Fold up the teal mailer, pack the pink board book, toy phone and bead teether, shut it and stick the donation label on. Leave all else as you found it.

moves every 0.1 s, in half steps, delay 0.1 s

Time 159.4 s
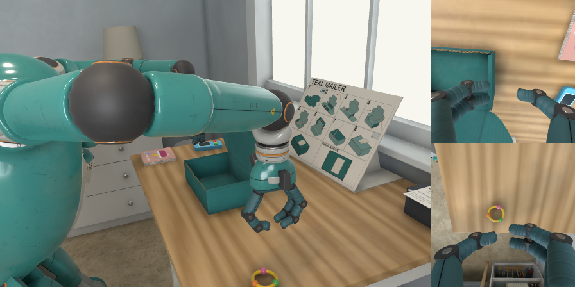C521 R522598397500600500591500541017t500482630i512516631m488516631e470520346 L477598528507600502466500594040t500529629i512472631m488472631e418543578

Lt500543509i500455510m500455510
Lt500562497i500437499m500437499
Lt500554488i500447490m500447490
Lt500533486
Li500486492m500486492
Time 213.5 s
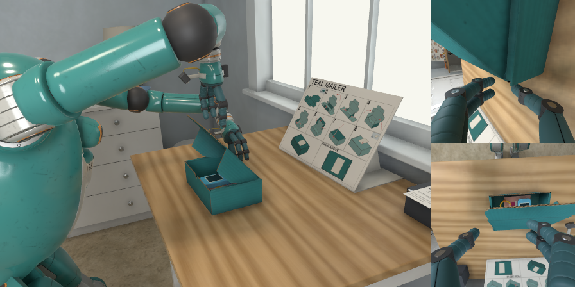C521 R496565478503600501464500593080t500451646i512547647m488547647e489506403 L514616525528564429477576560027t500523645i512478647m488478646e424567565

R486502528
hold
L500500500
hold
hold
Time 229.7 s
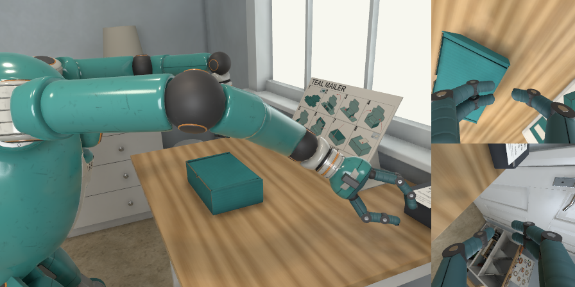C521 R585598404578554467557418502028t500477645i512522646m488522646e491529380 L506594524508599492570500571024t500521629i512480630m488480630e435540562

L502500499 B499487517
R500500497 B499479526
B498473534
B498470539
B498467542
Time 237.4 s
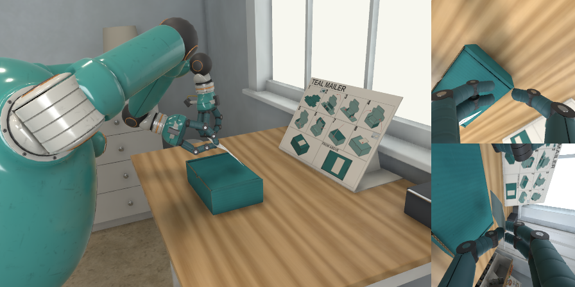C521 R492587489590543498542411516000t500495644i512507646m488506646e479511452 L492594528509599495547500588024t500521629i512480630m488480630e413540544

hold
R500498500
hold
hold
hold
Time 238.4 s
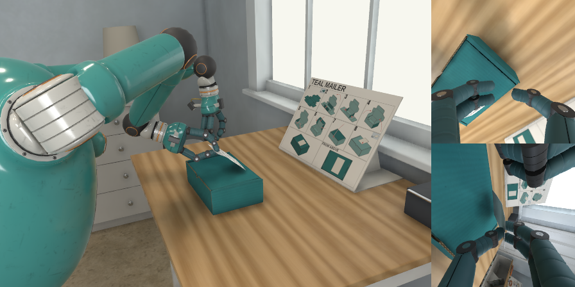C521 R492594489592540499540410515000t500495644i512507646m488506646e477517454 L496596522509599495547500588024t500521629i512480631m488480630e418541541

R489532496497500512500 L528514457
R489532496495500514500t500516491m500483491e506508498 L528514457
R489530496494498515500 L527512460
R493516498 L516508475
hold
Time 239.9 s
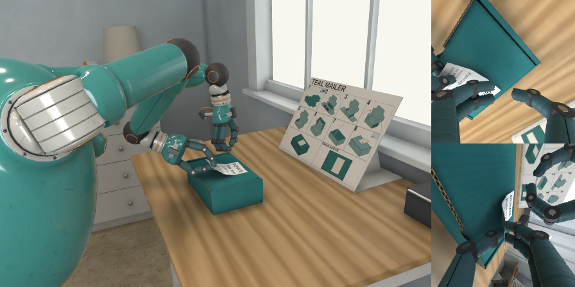C521 R489604488587550498549415519000t500495644i512507646m488506646e479522454 L504600510509599495547500588024t500521629i512480631m488480630e427543532

L522536433
L516534451
L508532471e512510479
L504532485
L502532493
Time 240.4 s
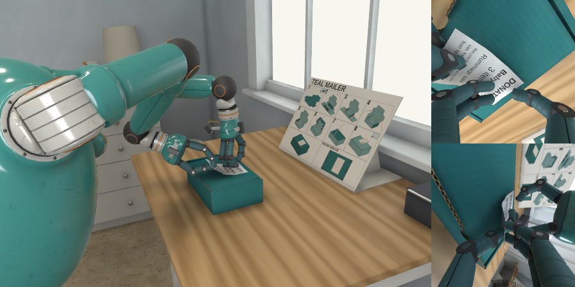C521 R489604488587550498549415519000t500495644i512507646m488506646e479522454 L509608496509599495547500588024t500521629i512480631m488480630e433547523

L500532493
L498530497
Lt500501502i500496504
L497526500
Lt500501503i500495506m500499501
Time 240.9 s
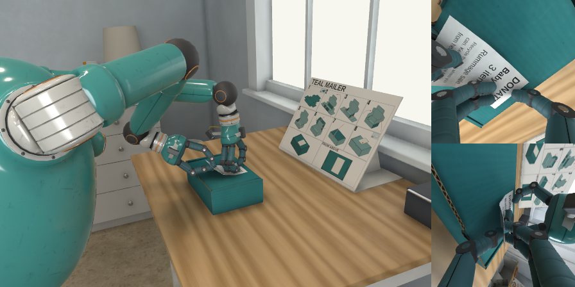C521 R489604488587550497549415520000t500494644i512505646m488506646e479522454 L510611495510599495547500589022t500521627i512482627m488480630e433549522

Li500494506
L497530500t500502504i500494507
L497534500i500493507
Li500492508m500499502
Lt500503505
Li500491509m500498502
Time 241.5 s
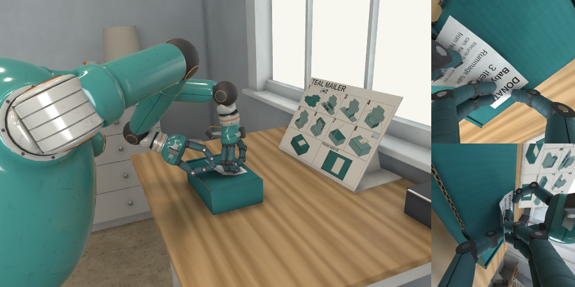C521 R489604488587550497549415520000t500494644i512505646m488506646e479522454 L510611495510599495546500589022t500521628i512482627m488480630e433549522

Li500490509
R501498502501502502500t500513494i500489494m500487493 Li500489509
R501496502499502506500t500504498i500496498m500495498 Lt500504505
R501492502496500508500t500499500i500501500m500501500 Li500488510
R501492502496500511500t500498500i500502500m500502500 Lt500505505i500487510
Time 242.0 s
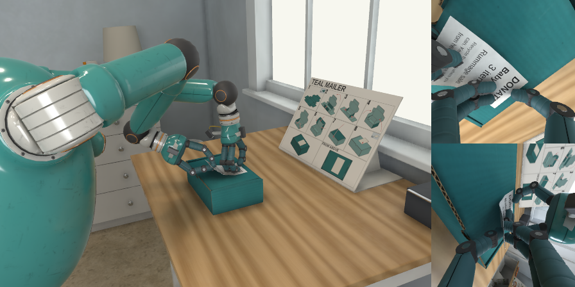C521 R489604488586551497551416519000t500494645i512506646m488507646e479522454 L510611495510599495546500589022t500520629i512482628m488480631e434549522

R501492502495500516500t500498499i500504500m500504500
R500492500493500520500t500498499i500505500m500505500 Li500486510
R499494498491500522500t500493499i500509500m500508500 Lt500506505i500485510
R493496498492500523500t500493499i500508501 Li500484510
R489496496492500523500t500494499
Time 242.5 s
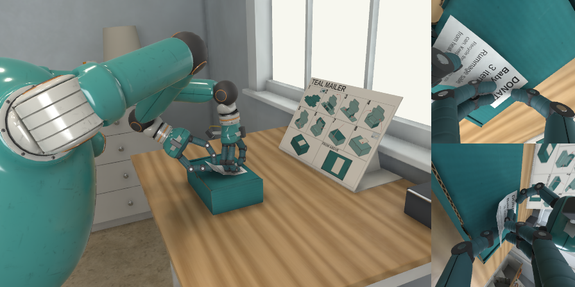C521 R489602488578563494562425524009t500485646i512511646m488512646e484519450 L510610495509599495547500588022t500520629i512482629m488479631e434548522

R482498493491500524500t500497498 Lt500507505i500483510m500498500
R476498491491500524500m500501500 Li500483510
R474496492491500522500 Li500483510m500499500
R472498493491498522500t500499499e507490492 L497538502m500501500
R468494494493498520500 Li500488509
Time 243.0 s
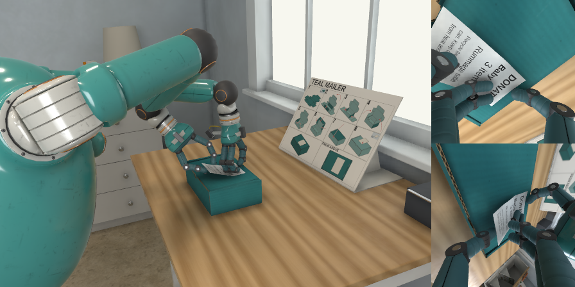C521 R487603486565575488575440529018t500481645i512516647m488516646e490517445 L509610494509599495547501588027t500521630i512476631m488478631e434548522

R474488489495498516500t500500501 Lt500503502i500494505m500501499
R498484464504496515500t500501501 Lt500497499i500502501m500503499
R518480437513492518500t500502501 Lt500493497i500505499m500505498
R531476422516490518500 Lt500490496i500509498m500507497
R541478417515490516500 Lt500488495i500512497m500509496
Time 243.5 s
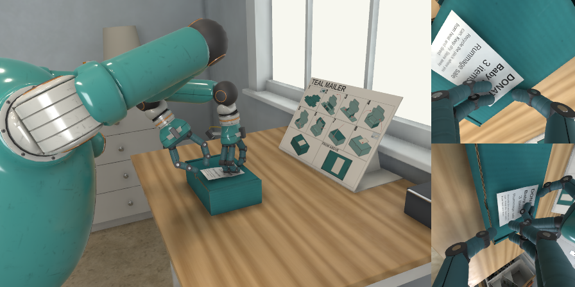C521 R483599478552585492582452532018t500481645i512516647m488516646e497512436 L510611494509599495547500588025t500520628i512476629m488481630e434549522

R543480418511492514500e558466374 Lt500490497i500509500m500506498
R545480416511492514500 Lt500497501i500504503m500502501
R549478418511494512500 Lt500503504i500500505m500497503
R552480419508494511500 Lt500506504i500498505m500495503
R553478420507494510500 Lt500507505i500496506m500494504
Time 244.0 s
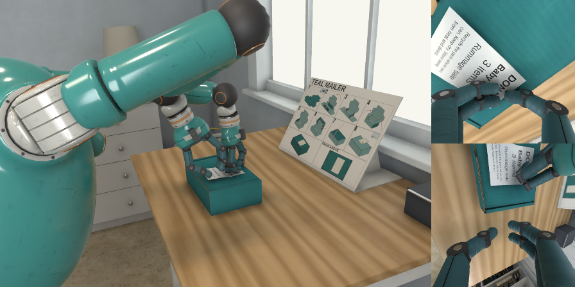C521 R494592456541591507585459533017t500482645i512516647m488516646e513505401 L510612494510599495547500588005t500510623i512486624m488489626e433549521

R551480427509496508500 Lt500508505i500495506m500493504
R532488456e490494410 Lt500508505m500493504
R512498486501500502500 Li500495506
Lt500507505i500494506m500494504
Lt500507505
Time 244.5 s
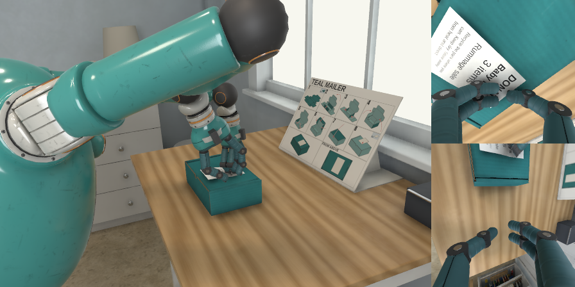C521 R503588441535593514586462533017t500482645i512516647m488516646e513504372 L510612494510599495547500588009t500513624i512487624m488487627e434550522

hold
Lm500495503
R505502504 Lt500506505
hold
R504504502
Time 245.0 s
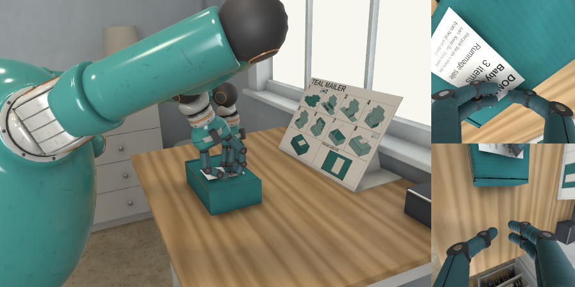C521 R503588442535593514586462533017t500482645i512516647m488516646e513504372 L510612494510599495547500588012t500515625i512486625m488485627e434549522

hold
hold
Lt500506505i500494506
L496518505
L497500502501502502500
L492496499m500496503
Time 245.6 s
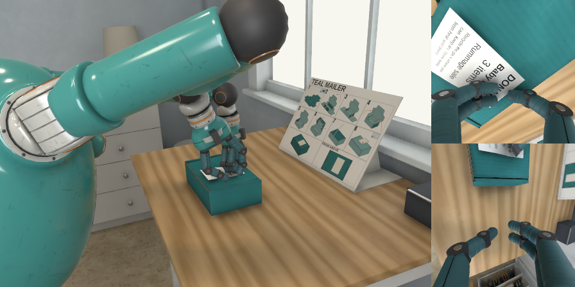C521 R503589442535593514586462533017t500482645i512516647m488516646e513504372 L510611494510599495547500588013t500515625i512485626m488484628e434549522

L480504493
R500500500 L469510488
L463514488i500498501
L463514488
L462514486
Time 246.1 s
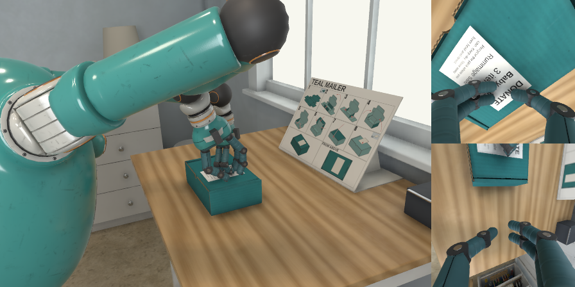C521 R503588442535593514586462533017t500482645i512516647m488516646e513504372 L505611492510599496547499588021t500520629i512483628m488480631e431550526

L460514487
L460514487
L462514489
L463514488
L460514487
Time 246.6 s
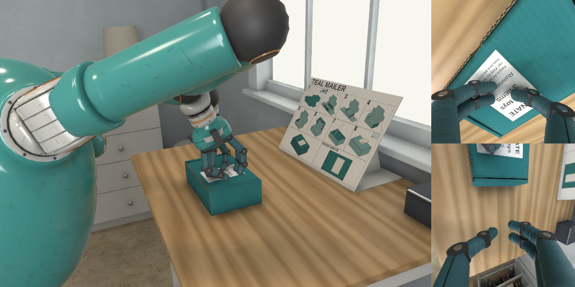C521 R503588442535593514586462533017t500482645i512516647m488516646e513504372 L496611489510599496547499588021t500520628i512483629m488481630e426551531

L460516487
L467514490
hold
L492514499
hold
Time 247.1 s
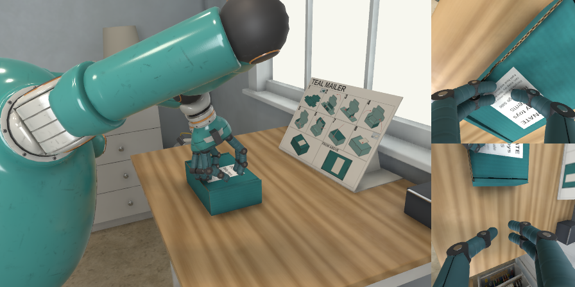C521 R503589442535593514587462533017t500482645i512516647m488516646e513504372 L489611486510599496547499588021t500520628i512482629m488481630e423552534

hold
L494486502
L492460509498496501500
L490446530498486501500t500501500i500498501m500499500
L481456552501474504500t500501500
L473470575499462506500
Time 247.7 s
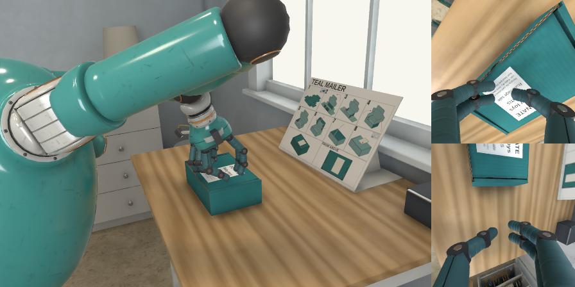C521 R503588442535593514586462533017t500482645i512516647m488516646e513504372 L487604489509599496543500590023t500521629i512480630m488480631e422549536

L467476592499456506500
L463482598500452507500
L464482599500452507500e448478537
L464482599499452508500
L464480599500452507500
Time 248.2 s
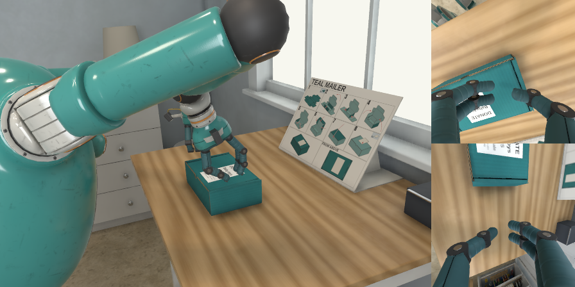C521 R503589442535593514587463533017t500482645i512516647m488516646e513504372 L478598512505600498504501600025t500522629i512479631m488480630e409544547

L463484598500452507500
L468482594500454507500
L480488557501470504500
hold
L500502500
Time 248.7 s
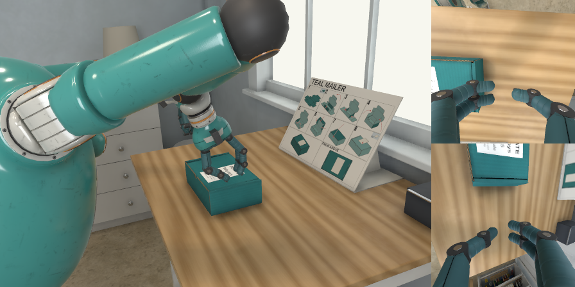C521 R503589442535593514587463533017t500482645i512516647m488516646e513503372 L470593535500600499466501594025t500522629i512479631m488480630e397540553

L500502500
hold
hold
hold
hold
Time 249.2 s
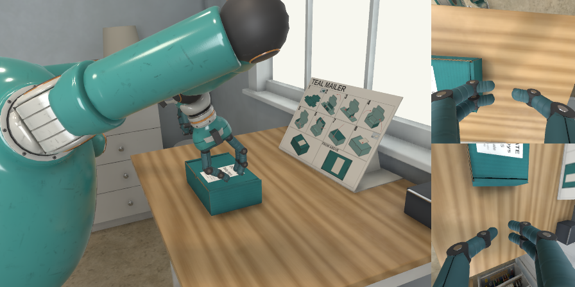C521 R503589442535593514587463533017t500482645i512516647m488516646e513503372 L469593536499600499465500594025t500522629i512479631m488480630e397540553

hold
hold
hold
hold
hold
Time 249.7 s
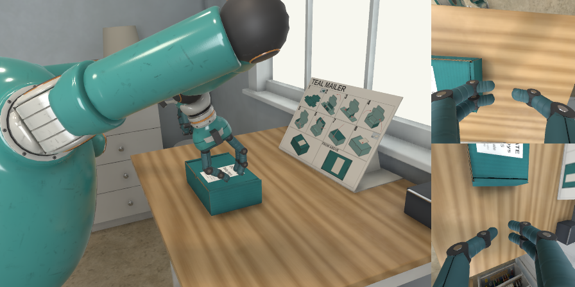C521 R503589442535593514587463533017t500482645i512516647m488516646e513503373 L469593536499600500465500594025t500522629i512479631m488480630e397540553

done
